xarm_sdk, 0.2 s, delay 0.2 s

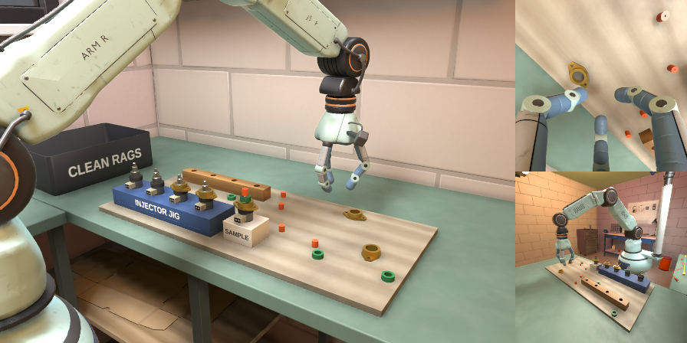R 577 -9 90, -2 0 -100, -62 78 1, 40, tips 0 -28 146, 24 14 146, -24 14 146. Base. Camera -40 -561 398, 57 76 -33, 79 -61 -2
arm.set_servo_cartesian([576.8, -9.4, 89.9, 179.2, -0.6, -141.4])
arm.set_gripper_position(239)
arm.move_thumb(0.0, -28.0, 146.4)
arm.move_index(24.0, 14.1, 146.2)
arm.move_middle(-24.3, 13.8, 146.4)
base.move(0.0, 0.0, 0.0)

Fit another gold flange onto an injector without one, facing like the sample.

arm.set_servo_cartesian([610.4, -37.0, 74.2, 179.9, -0.2, -142.9])
arm.set_gripper_position(240)
arm.move_thumb(0.0, -28.1, 146.4)
arm.move_index(24.7, 13.8, 146.2)
arm.move_middle(-24.6, 13.6, 146.5)
base.move(-0.1, 0.0, 0.0)
